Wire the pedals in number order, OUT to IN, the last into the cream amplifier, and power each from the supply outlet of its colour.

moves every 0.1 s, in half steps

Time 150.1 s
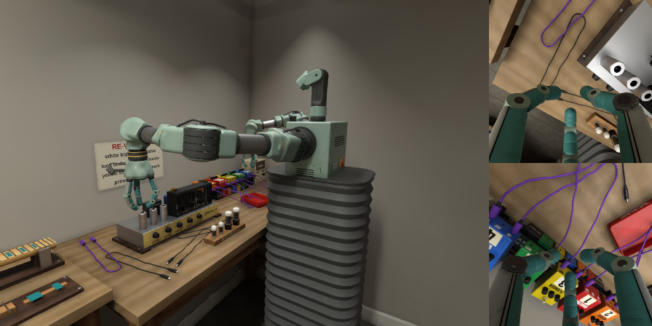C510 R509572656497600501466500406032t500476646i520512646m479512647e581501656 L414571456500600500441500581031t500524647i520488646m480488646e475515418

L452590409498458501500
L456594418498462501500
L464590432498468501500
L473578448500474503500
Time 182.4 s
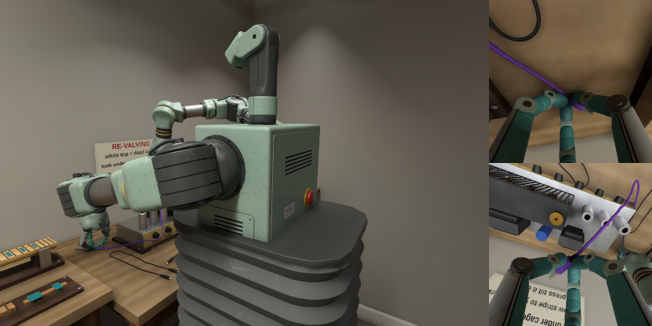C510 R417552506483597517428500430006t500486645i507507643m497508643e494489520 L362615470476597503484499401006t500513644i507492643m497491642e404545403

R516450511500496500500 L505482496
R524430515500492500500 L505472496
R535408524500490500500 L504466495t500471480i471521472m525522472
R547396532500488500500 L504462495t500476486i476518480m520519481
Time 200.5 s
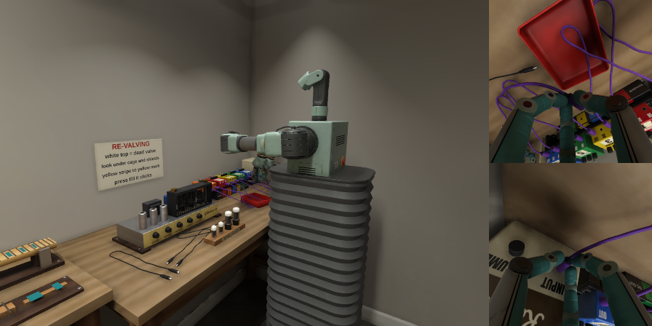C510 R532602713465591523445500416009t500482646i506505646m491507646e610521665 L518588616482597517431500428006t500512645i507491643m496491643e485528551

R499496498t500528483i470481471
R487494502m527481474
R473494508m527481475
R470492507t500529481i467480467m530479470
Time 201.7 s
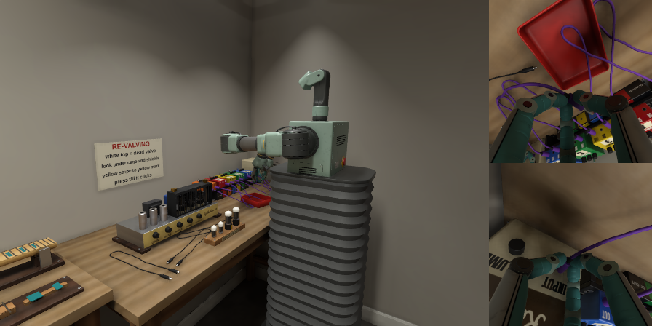C510 R531602713465591523445500417004t500485645i506504645m497507644e607522665 L518588616482597517431500428006t500512645i507491643m496491643e485528551

hold
hold
hold
R502494496i462477456
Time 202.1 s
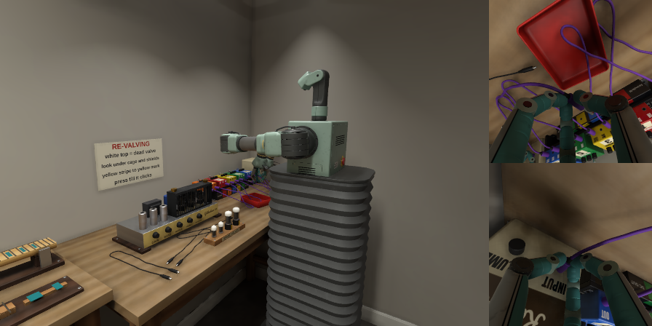C510 R531602713465591523445500416004t500485645i506504645m497507644e608522665 L518588616482597517431500428006t500512645i507491643m496491643e485528551

hold
Rt500531478i465479461m531478465 L502494496500502500500
R502496496t500518490i480488482m516487485 L502492496
R500498497t500500499i503501498m494500500 L500488497499504498500
Rt500493501i513507501m485505503 L500488497
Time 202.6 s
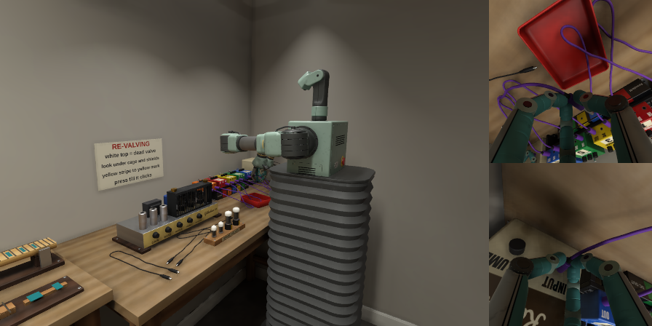C510 R531602713465591523445500416006t500484645i507505645m496508644e609522665 L518588616483597517430500429006t500512645i507491643m496491643e485527551

R502496496t500493502i515507502 L500488497499504498500
R504494495t500493502i514507502m487503503 L500488497
R504492495t500496501i507503501m492502501 L500490497499504498500
R504486495i502501500m493501501
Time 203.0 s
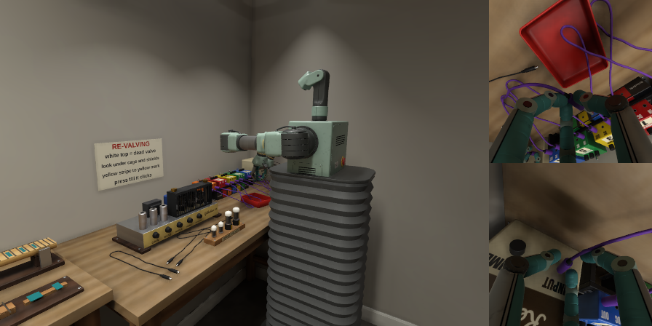C510 R532602713465591523445500416030t500476647i521512646m483511646e609522665 L519586616484597516429500430006t500512645i507491643m496491643e485526551

R507480492m493501501 L499494496
R510470487i499500500m493501501
R516456481500498500500m494501501
R521440474500496500500
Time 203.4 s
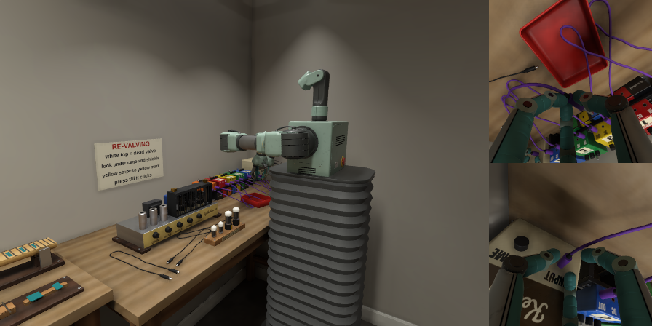C510 R533598712465591523445500416034t500476647i521512646m477512647e612520665 L518586616484597516428500431006t500512645i507491643m496491643e484526551

R520422463500490500500m501500500
R511406452500484500500m503500500
R497392442500476500500
R485384436500470500500e515456494
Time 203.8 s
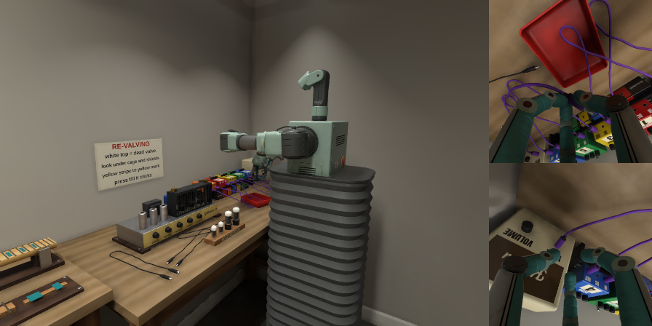C510 R535585706463591520452500412033t500476647i521512646m478512647e620515664 L518586616484597516428500431006t500512645i507491643m496491643e484526551

R473380430500464500500e504456495 L500498497
R465384424500460500500
R460396413500460500500
R455412404499460498500
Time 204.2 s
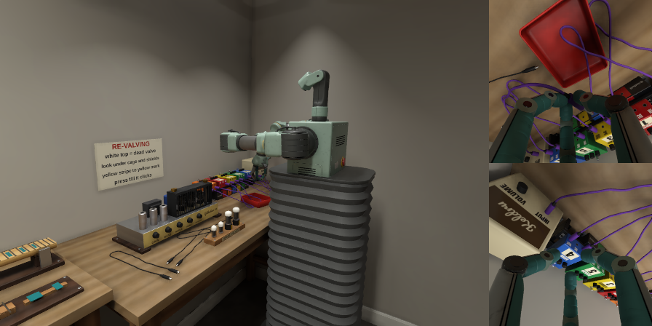C510 R530567694459590513471500404033t500476647i521512646m479512647e621509663 L518586616484597516428500430006t500512645i507491643m496491643e485526551

R450430393499460498500
R442446383500460500500
R438460374500460500500e450470500
R436466371500460500500e444468499
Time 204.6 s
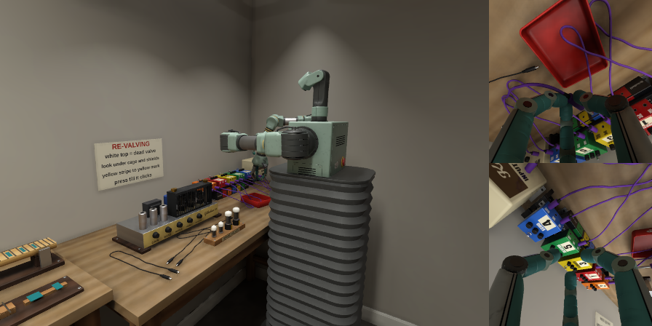C510 R521557676458591503493500400033t500476647i521512646m479512647e615504663 L518586616484597516428500431006t500512645i507491643m496491643e485526551

R436470371500460500500e436468498
R436468371498462501500e430470497
R439470376498464501500
R445474386498466501500
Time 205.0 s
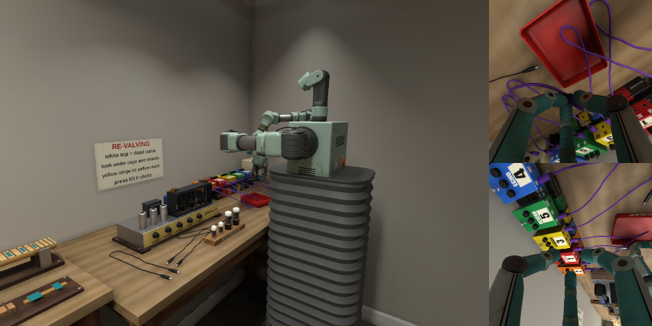C510 R510552655458591494515500401033t500476647i521512646m479512647e605498662 L518586616484597516428500431006t500512645i507491643m496491643e485526551

R455478406500472500500
R467484430500478500500
R481488454
R491492474
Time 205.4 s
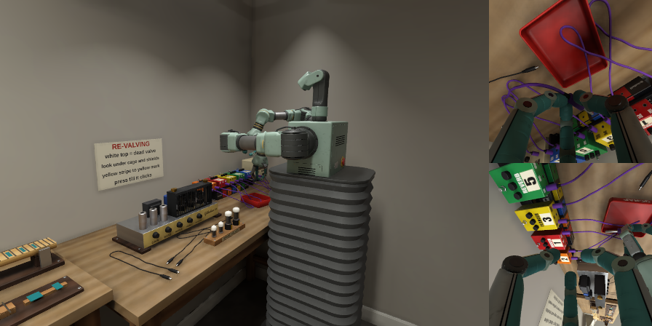C510 R504550643460591488528500404033t500476647i521512646m479512647e597495661 L518586616484597516428500431006t500512645i507491643m496491643e485526551

hold
R501496494500498500500
hold
hold
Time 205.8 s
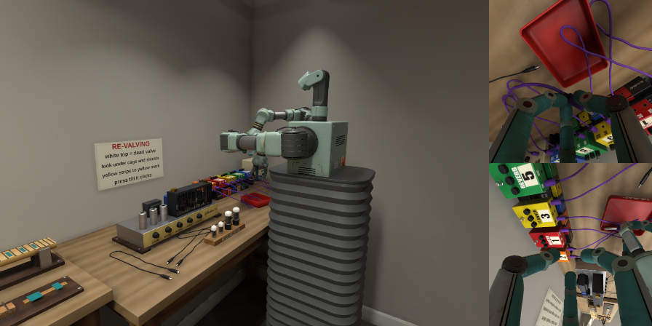C510 R504550641460591488529500404033t500476647i521512646m479512647e597495661 L518586616484597516428500431006t500512645i507491643m496491643e485526551

hold
hold
Re497480492
Re495462486
R499496496e496448481
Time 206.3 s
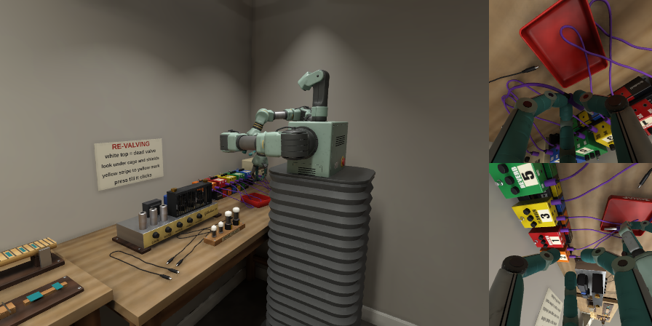C510 R503550641460591487530500405033t500476647i521512646m479512647e597493660 L518586616484597516428500431006t500512645i507491643m496491643e485526551

Re493444478
Re491442474
Re490442473
Re488442471
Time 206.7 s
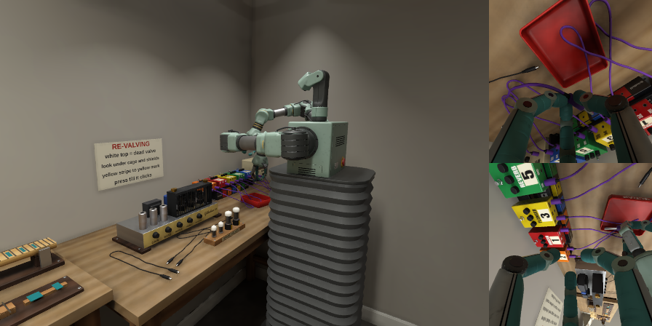C510 R503550641460591487530500404033t500476647i521512646m479512647e596483656 L518586616484597516428500431006t500512645i507491643m496491643e485526551

Re484444469
Re486450471
hold
hold
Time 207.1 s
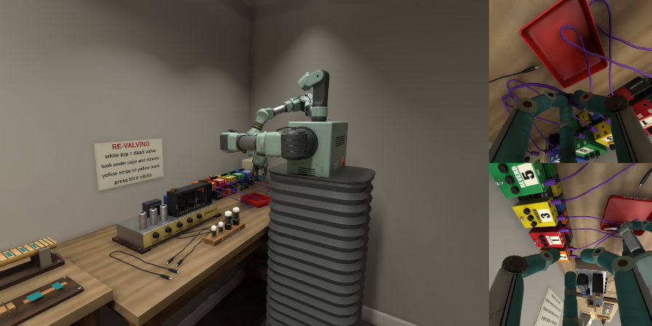C510 R503550641460591487530500404033t500476647i521512646m479512647e594474652 L518586616484597516428500431006t500512645i507491643m496491643e485526551

hold
hold
hold
L499496496
L495496494500498500500 B500500498
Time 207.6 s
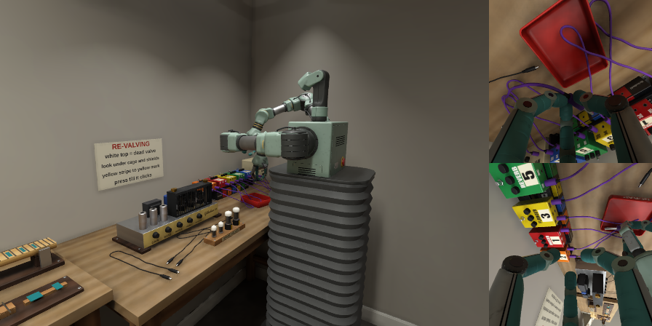C510 R503550641460591487530500404033t500476647i521512646m479512647e594474651 L518586616484597516428500431006t500512645i507491643m496491643e485526551

L491496492 B499500495
L487498490500496500500 B498500493
R503496498 L484498489501496502500 B498499491
L479498486501494502500 B498499490
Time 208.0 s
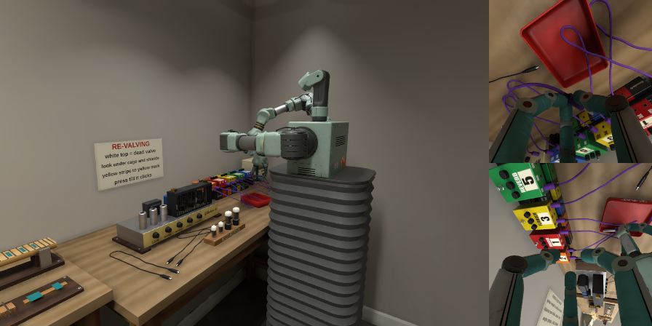C510 R506550643460591488528500404033t500476647i521512646m479512647e597474651 L519586616484597516428500431006t500512645i507491643m496491643e485526551

L475498486500494500500 B497499488
L470496483500492500500 B497499486
L467496480500492500500 B497499484
L463496478500492500500 B497499483
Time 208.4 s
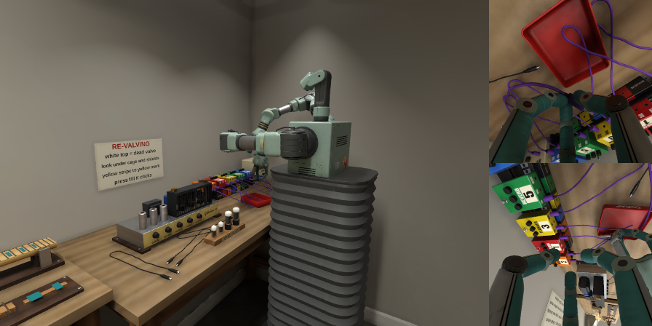C510 R512549646459591490524500403033t500476647i521512646m479512647e604474650 L519586616484597516428500431006t500512645i507491643m496491643e484526552

L460498477500490500500 B496499481
L458496477500490500500 B496498480
R502498496 L456496475500490500500 B495498479
L452496476500488500500 B495498478
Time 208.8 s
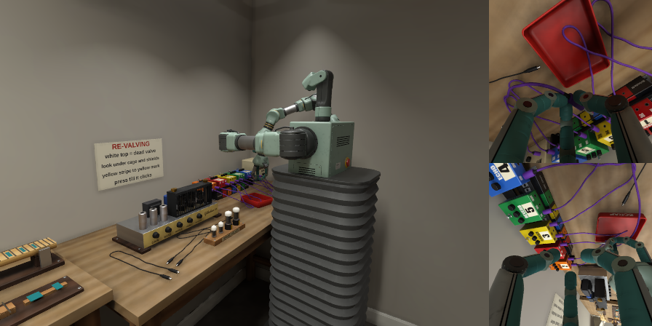C510 R521549649459591492518500402033t500476647i521512646m479512647e613474648 L519586617484597516428500431006t500512645i507491643m496491643e483526554

L450498473500488500500 B495499477
L447498470500488500500 B495499476
L446498471500488500500 B495499476
L446498471500488500500 B495498476
